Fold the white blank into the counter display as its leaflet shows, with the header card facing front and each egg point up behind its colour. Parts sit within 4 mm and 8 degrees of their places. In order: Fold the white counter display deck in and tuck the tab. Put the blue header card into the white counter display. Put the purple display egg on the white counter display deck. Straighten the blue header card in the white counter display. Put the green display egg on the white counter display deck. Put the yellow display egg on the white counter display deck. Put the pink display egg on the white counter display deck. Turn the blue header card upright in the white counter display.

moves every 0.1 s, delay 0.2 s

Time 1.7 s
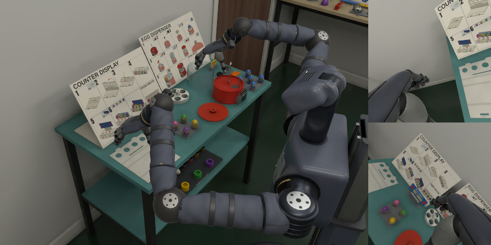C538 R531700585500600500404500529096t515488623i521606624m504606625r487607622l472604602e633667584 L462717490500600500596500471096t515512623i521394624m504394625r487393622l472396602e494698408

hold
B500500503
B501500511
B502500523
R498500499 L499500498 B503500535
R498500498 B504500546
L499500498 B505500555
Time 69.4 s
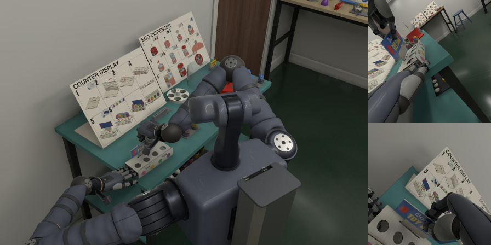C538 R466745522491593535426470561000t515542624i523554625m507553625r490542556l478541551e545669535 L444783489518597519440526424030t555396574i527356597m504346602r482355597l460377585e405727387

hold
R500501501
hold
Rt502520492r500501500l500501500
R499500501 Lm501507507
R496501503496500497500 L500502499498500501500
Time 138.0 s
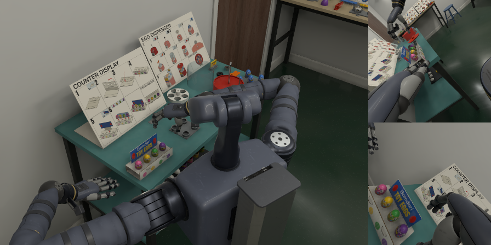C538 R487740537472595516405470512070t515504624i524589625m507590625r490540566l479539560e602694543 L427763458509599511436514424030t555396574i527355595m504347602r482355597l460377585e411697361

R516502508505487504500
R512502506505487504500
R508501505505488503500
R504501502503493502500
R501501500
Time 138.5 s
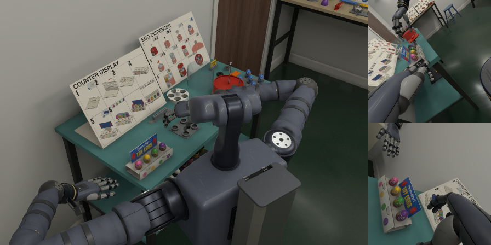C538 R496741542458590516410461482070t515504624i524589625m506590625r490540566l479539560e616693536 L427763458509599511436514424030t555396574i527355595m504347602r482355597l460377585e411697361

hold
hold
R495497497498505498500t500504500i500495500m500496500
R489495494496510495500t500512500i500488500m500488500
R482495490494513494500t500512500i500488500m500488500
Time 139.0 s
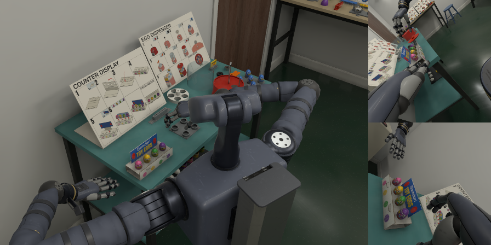C538 R497741542457589516411461477070t515504624i524589625m506590625r490540566l479539560e617694536 L427763458509599511436514424030t555396574i527355595m504347602r482355597l460377585e411697361

R477496488494515494500t500511500i500488500m500488500
R475497489494516494500t500510500m500490500
R475499489494516494500t500508500i500495500m500495500
R476500488494516494500t500503500i500496500m500496500
R476501488494516494500t500499500i500499500m499500500
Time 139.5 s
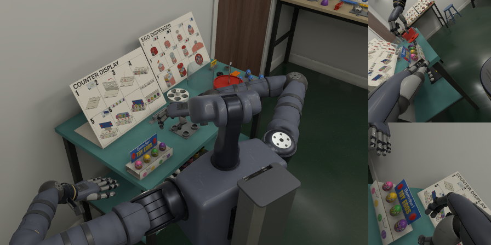C538 R486739537472595515405471506037t515520625i524573625m506572625r490540566l479539560e599690543 L427763458509599511436514424030t555396574i527355595m504347602r482355597l460377585e411697361

R475501488494516494500t500505499i500497500m500496500r500500499l500500499
R475502488494516494500t500502500i500499500m500499500r499500500
R476504488494516494500t500508498i500496499m500497499r500500499
R477505489494516495500t500499500i500501500m500501500r500500501
R480506490494514495500i500501500
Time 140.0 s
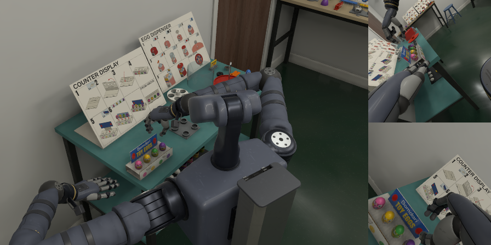C538 R475740531486598511408483535029t515525624i524569625m506569625r490540566l479539559e580688546 L427763458509599511436514424030t555396574i527355595m504347602r482355597l460377585e411697361

R483506491495513495500m500501501e466494495
R488507495495512495500
R493508497496511495500
R498512499497507497500r500500499
R501515499
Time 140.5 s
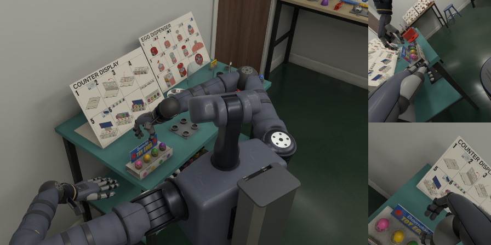C538 R465744525499600502420498561030t515524624i524569625m506569625r490540567l479539559e557686544 L427763457509599511436514424030t555396574i527355595m504347602r482355597l460377585e411698361

R502514499
R502511499
R503507497
R504504497
R504501497
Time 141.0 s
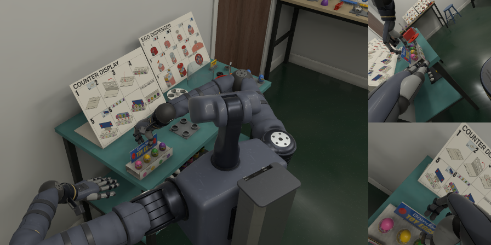C538 R465751525500600500423500564030t515524624i524569625m506569625r490540566l479539559e557690544 L427763458509599511436514424030t555396574i527355595m504347602r482355597l460377585e411697361

R504500498
R503499498
R502500498
R501500498
hold
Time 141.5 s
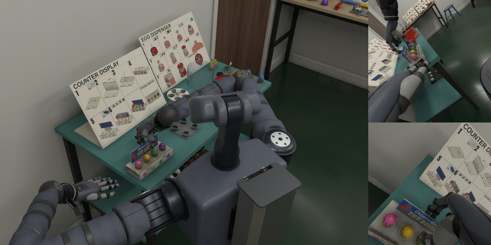C538 R467751523500600500423500564030t515524624i524569625m506569625r490540566l479539559e557690545 L427763458509599511436514424030t555396574i527355595m504347602r482355597l460377585e411697361

hold
hold
R501500499
hold
hold
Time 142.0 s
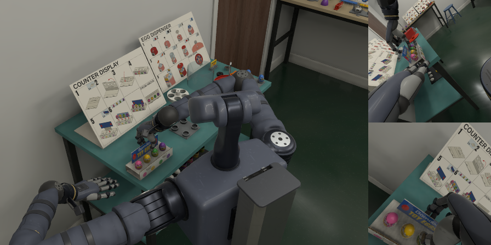C538 R467751523500600500423500564030t515524624i524569625m506569625r490540566l479539559e557690545 L427763458509599511436514424030t555396574i527355595m504347602r482355597l460377585e411698361

R500500501
hold
R499500501
R498499502
R496499503
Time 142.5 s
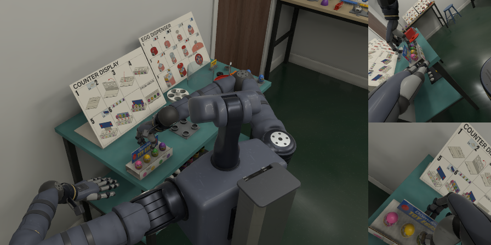C538 R467752523500600500423500564030t515524624i524569625m506569625r490540566l479539559e558690545 L427763458509599511436514424030t555396574i527355595m504347602r482355597l460377585e411698361

R495500504
hold
R499500501
hold
hold
